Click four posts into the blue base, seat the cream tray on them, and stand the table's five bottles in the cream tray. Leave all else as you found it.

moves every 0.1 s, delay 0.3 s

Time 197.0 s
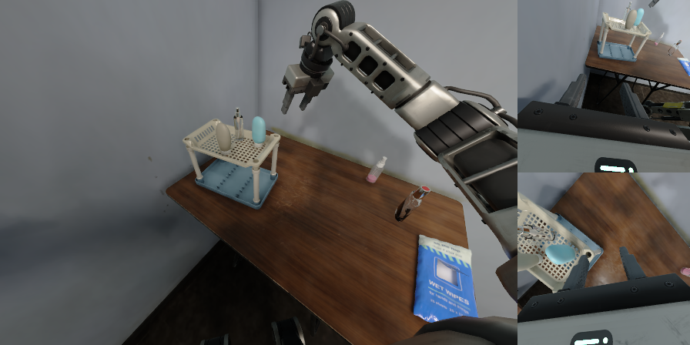C543 R529555382485592537594501535054e584536312 L376559286557538573579500439060e379504193 E489543

R551519497500512499500
R551519497500512500500
R550520496500512500500
R550520496500512500500
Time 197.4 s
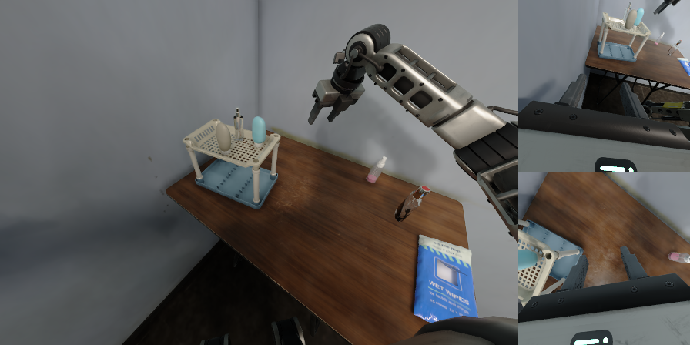C543 R552564380492592539598501518057e597540303 L376559286557538573579500439060e379504193 E489543

R550521497500511500500
R550522497500511500500
R549523497500511500500
R548523496500512500500
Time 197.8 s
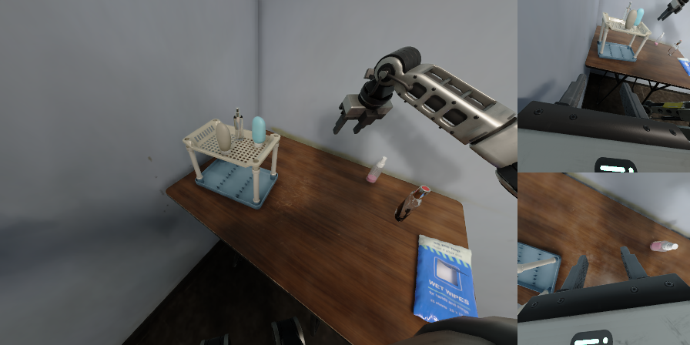C543 R574572378499592540600501500057e607541293 L376559286557538573579500439060e379504193 E489543

R548523496500512500500
R547523497500511500500
R541521497500509500500
R532517497500507499500
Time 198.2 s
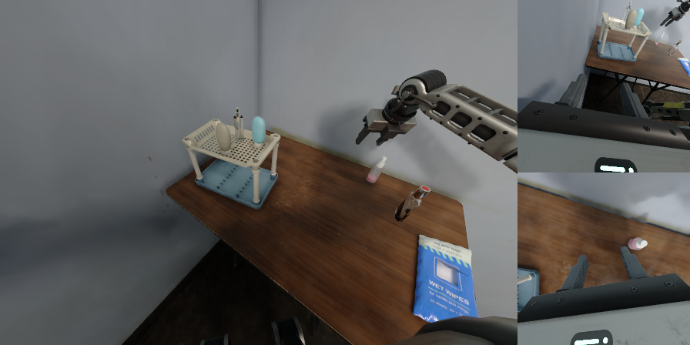C543 R595582376506592539598501483057e613541285 L376559286557538573579500439060e379504193 E489543

R518509498500504499500
hold
hold
hold
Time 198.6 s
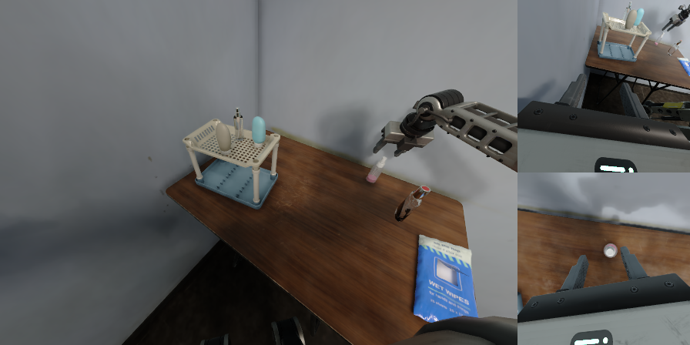C543 R612591375511592538596501471057e614542282 L376559286556538573579500439060e379504193 E489543

hold
R499509501499500500500
R499520502499500500497
R500529503
R501533503500500500497
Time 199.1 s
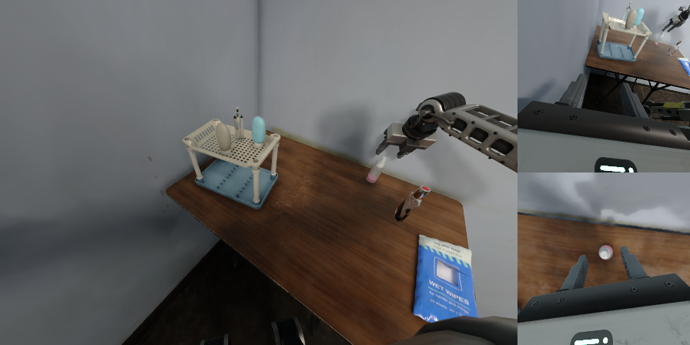C543 R612591375511592538595501470057e614542283 L376559286556538573579500439060e379504193 E489543

R500532502
R500527502500500500497
R500520502
R501513501500500500497
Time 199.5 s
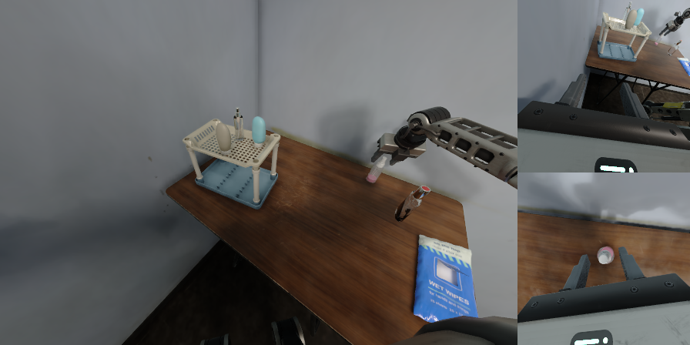C543 R612604376511592537595500470051e612547284 L376559286556538573579500439060e379504193 E489543

R500506500
hold
R500500500
R500500500500500500497
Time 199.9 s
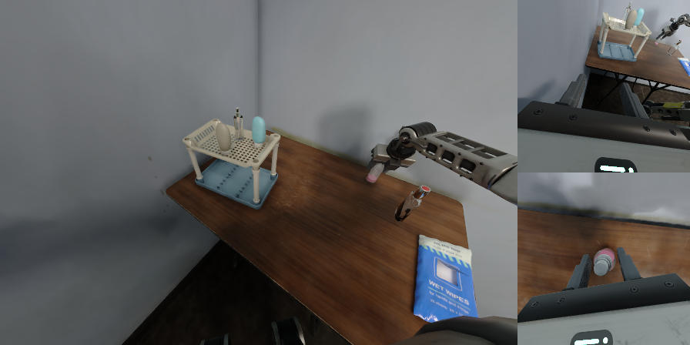C543 R612612377511592537595500470045e611549285 L376559286556538573579500439060e379504193 E489543

hold
R500500500500500500497
hold
R500500500500500500497
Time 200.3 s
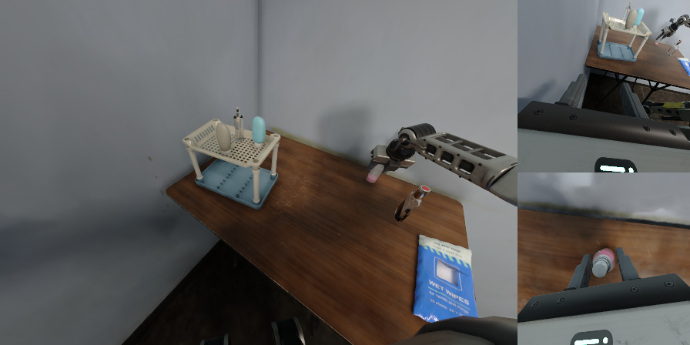C543 R612612377511592537595500470042e611549285 L376559286556538573579500439060e379504193 E489543

hold
R500500500500500500497
hold
R500500500500500500497
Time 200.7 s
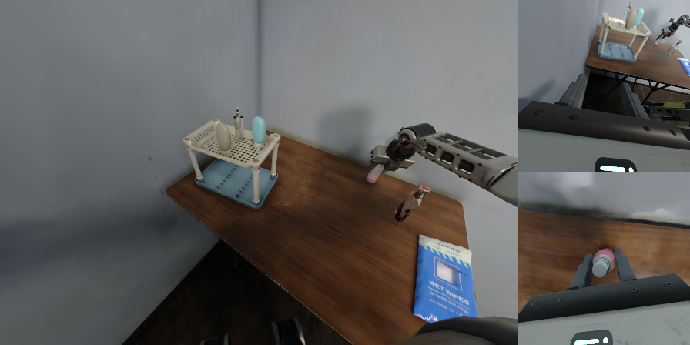C543 R612612377511592537595500470036e611549285 L376559286556538573579500439060e379504193 E489543

hold
hold
R500500500500500500496
R500500500500500500508
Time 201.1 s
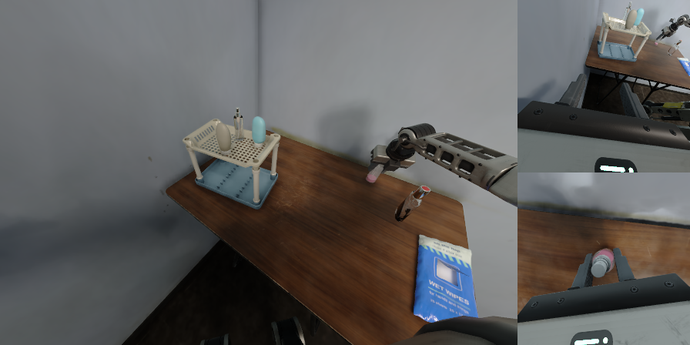C543 R612612377511592537595500470033e611549285 L376559286556538573579500439060e379504193 E489543

hold
hold
hold
hold
